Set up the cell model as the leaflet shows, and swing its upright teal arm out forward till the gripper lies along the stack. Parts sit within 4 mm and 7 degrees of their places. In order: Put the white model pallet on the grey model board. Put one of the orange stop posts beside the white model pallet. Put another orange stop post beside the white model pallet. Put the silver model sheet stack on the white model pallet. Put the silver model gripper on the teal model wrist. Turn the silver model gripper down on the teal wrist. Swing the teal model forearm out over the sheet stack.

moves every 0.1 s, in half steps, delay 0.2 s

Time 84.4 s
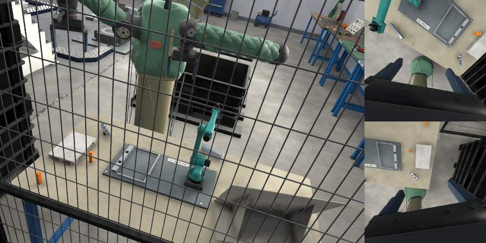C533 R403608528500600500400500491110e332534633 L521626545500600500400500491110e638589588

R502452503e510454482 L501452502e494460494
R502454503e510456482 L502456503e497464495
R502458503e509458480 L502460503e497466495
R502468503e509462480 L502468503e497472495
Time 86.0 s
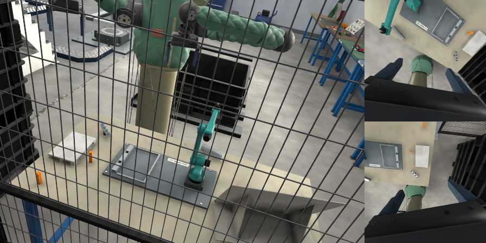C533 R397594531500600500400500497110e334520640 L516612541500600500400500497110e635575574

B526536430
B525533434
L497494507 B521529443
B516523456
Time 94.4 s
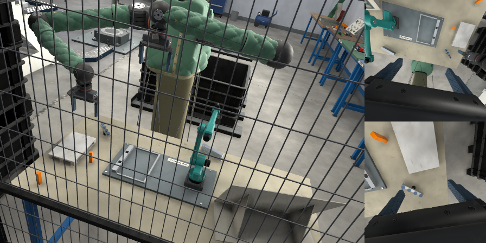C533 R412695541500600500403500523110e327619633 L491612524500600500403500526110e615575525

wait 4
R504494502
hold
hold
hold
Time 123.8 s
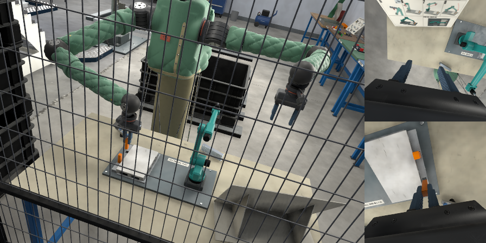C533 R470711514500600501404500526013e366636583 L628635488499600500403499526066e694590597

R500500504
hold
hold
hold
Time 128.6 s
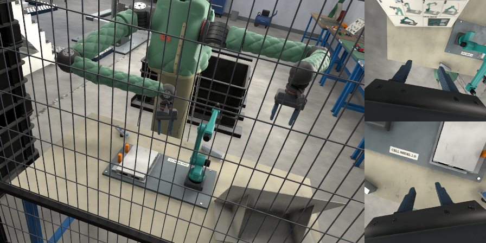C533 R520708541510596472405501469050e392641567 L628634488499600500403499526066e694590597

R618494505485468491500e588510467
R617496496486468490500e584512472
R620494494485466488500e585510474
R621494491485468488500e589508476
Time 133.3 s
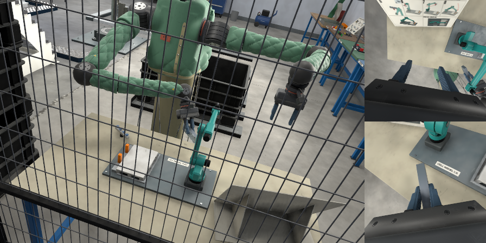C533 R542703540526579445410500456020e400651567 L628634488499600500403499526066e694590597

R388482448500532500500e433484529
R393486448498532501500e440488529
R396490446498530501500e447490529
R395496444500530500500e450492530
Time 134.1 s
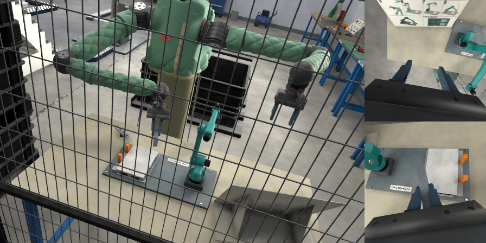C533 R498700517500580440400500499020e375646581 L628635488499600500403499526066e694590597

R408520442498528501500e480506517
R420524449500526500500e488510515
R447534470500516500500e499518510
R474538486500508500500e505516504
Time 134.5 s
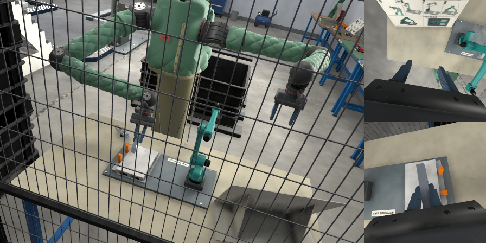C533 R479704504488580441402499520020e369647585 L628635488499600500403499526066e694590597

R492526498
R498506501
hold
hold
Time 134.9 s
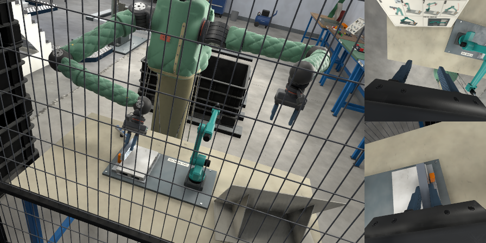C533 R474711501484580442403499526020e369649587 L628635488499600500403499526066e694590597

R500510504497500499500
R500524507
R500530507
R499522503
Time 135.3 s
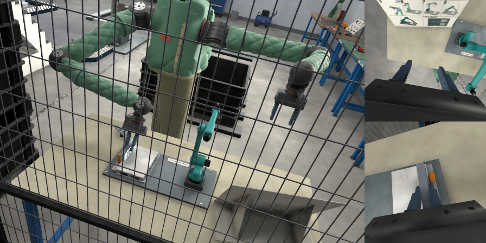C533 R474713501484579441403500526020e369651587 L628635488499600500403499526066e694590597

hold
R500502504
hold
hold
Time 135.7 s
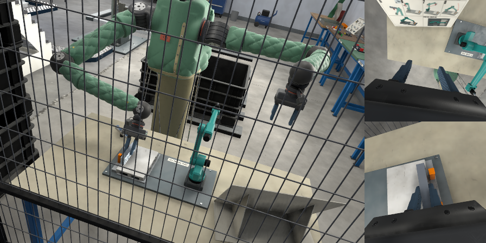C533 R474717501484579441403500526020e370653588 L628635488499600500403499526066e694590597

R498498501500500500513
hold
hold
hold
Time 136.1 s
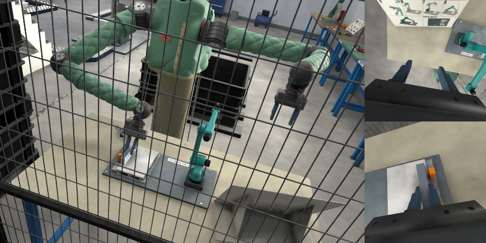C533 R474718502484579441403500526026e370653588 L628635488499600500403499526066e694590597

R498494504
R496470505e499484491
R491446508502496499513e488470493
R474444522507486500500e464460511
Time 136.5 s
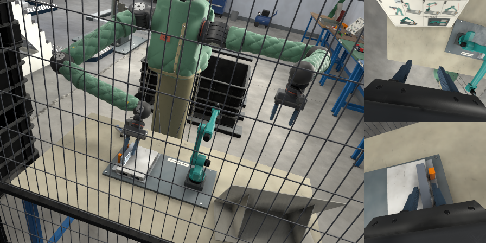C533 R474716502484579441403500526033e369651588 L628635488499600500403499526066e694590597

R452458536514476500500e443452530
R437478546521468499500e431448544
R435492547522466498500
R439500549522466500500
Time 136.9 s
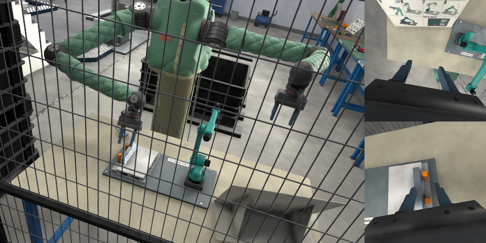C533 R465707508493584447401498511046e358641594 L628635488499600500403499526066e694590597

R447500551522466500500
R457500556523466502500
R466500562523466502500e468462528
R479500568522468505500
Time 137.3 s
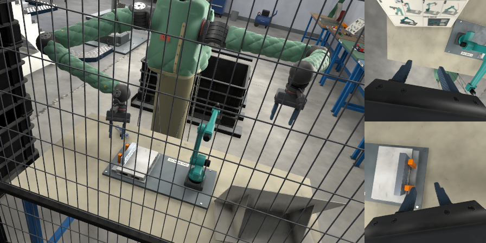C533 R454708518504592460401498486046e346634605 L628635488499600500403499526066e694590597

R487500572520468506500
R502500577522466508500
R510500582522466508500
R519498585520466509500e508482483
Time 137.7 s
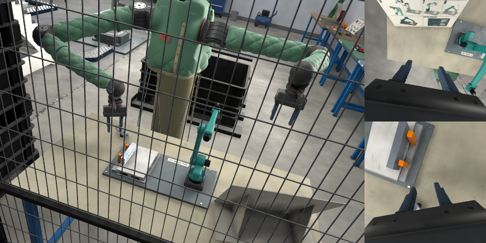C533 R452708532508597475407498463046e341628609 L628635488499600500403499526066e694590597

R520500582520468509500
R520508572519468511500
R516518561519468511500
R507526541515472509500
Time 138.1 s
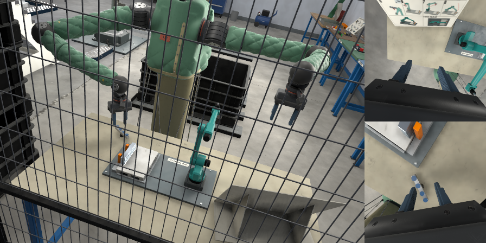C533 R456709549505599491419499442046e342625607 L628635488499600500403499526066e694590597

R501528521512480507500
R499518506505490504500
hold
hold
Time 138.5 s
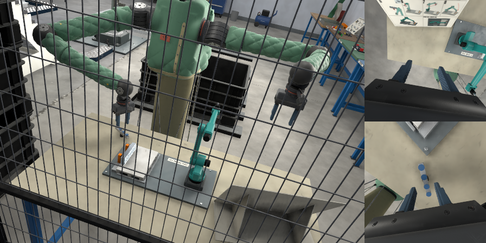C533 R457714554501600500429500430046e345626603 L628635488499600500403499526066e694590597

hold
hold
R499514503501500502500
R500532500
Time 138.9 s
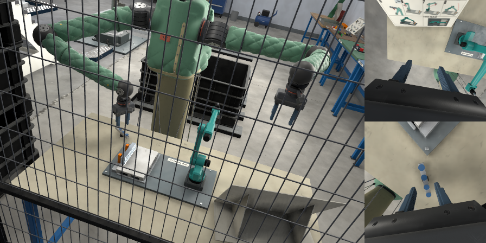C533 R457714554501600499429500430046e345626603 L628634488499600500403499526066e694590597

R500542500
R498542501e512516490
R499538503e512516490
R498530501
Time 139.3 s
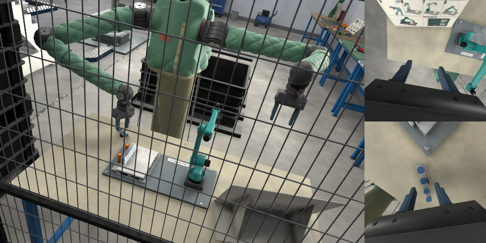C533 R457722554500600500429500430046e347630602 L628635488499600500403499526066e694590597

R499520503
hold
hold
R498498504500498500460
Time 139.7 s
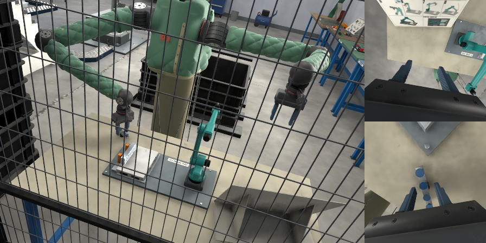C533 R457727553500600500429500430046e347632602 L628635488499600500403499526066e694591597

R498498504500498500460
R499498503500500500460
R499496503500500500460
hold
R498498501
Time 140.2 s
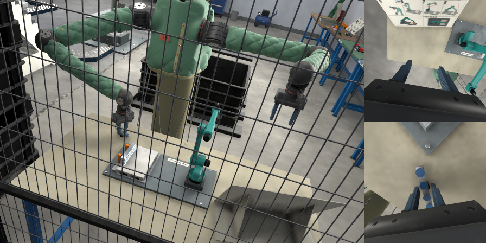C533 R457727554500600500429500430015e347632602 L628635488499600500403499526066e694590597

hold
hold
hold
R499470503
R505442504
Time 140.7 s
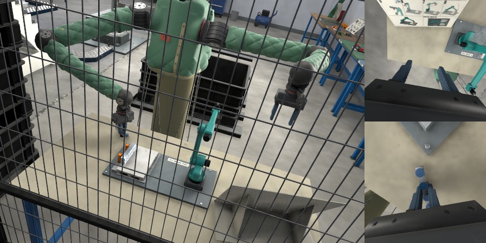C533 R457727554500600500429500429015e347632602 L628635488499600500403499526066e694590597

R525420510500496500500
R549414516500494500500e523464459
R572420523500490500500e541472442
R586430526501488502500
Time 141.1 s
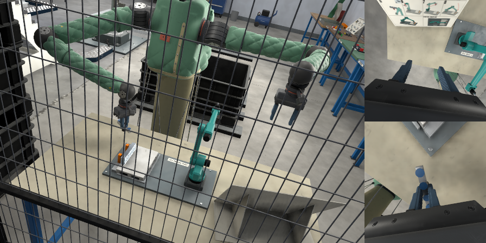C533 R462713555500600500431500428015e348626599 L628634488499600500403499526066e694591597

R595436529501488502500
R594436528500488500500
R590440530499488498500
R592438532499488498500e574480431
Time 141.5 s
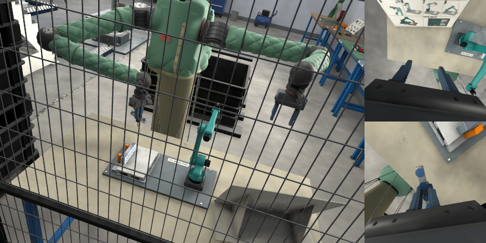C533 R481700560499600500437500422015e360623585 L629635487499600500403499526066e694590597

R590438530500488500500
R596436527500488500500
R595438522502488499500
R595436515502488499500
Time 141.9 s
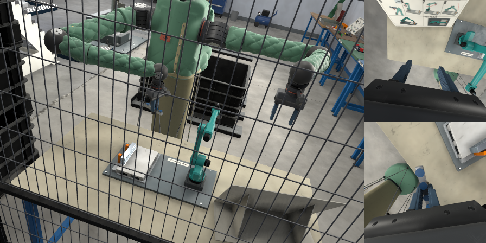C533 R500687566499600500444499417015e376618571 L628635488499600500403499526066e694590597

R593436507500488500500
R594434499500488500500
R593434490499488498500e596464453
R592436481499488498500
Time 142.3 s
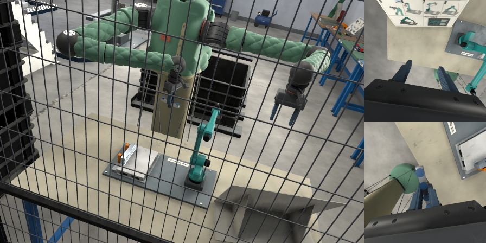C533 R520674567499600500452500413015e396613559 L628635488499600500403499526066e694590597

R591438475499488498500
R589436469500488500500
R587438468500488500500
R588436467499488498500
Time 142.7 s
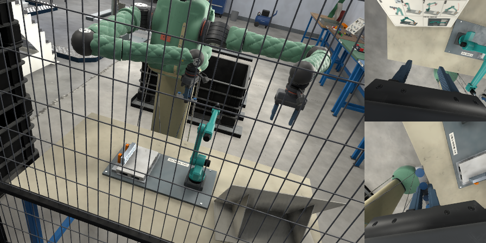C533 R540662561499600500459500409015e415605551 L628635488499600500403499526066e694590596

R591438468499488498500
R588438467499488498500
R588436467499488498500
R580442470497490499500
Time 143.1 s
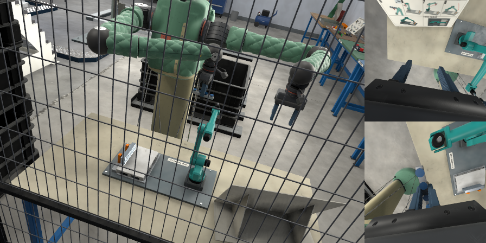C533 R559649554499600501468500405015e433599547 L628635488499600500403499526066e694590596

R562454479498492501500e573472496
R539468487499494498500
R522480493499496498500
R509488496
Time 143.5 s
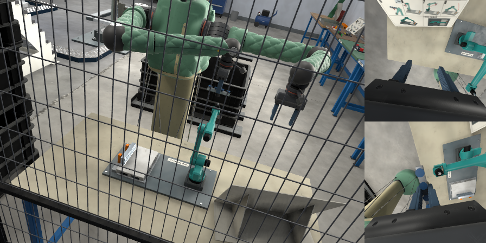C533 R572640548499600500473500404015e446592546 L629635488499600500403499526066e693590596

R504492500
R503494501
R502496503
hold
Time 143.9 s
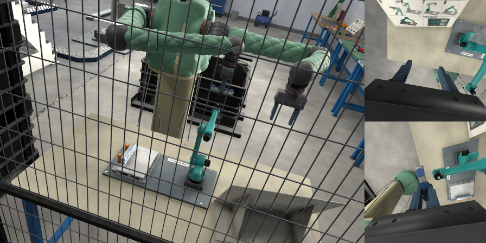C533 R574639547499600500474500403015e448592546 L628634488499600500403499526066e693590596

hold
hold
R493502485
R488510467
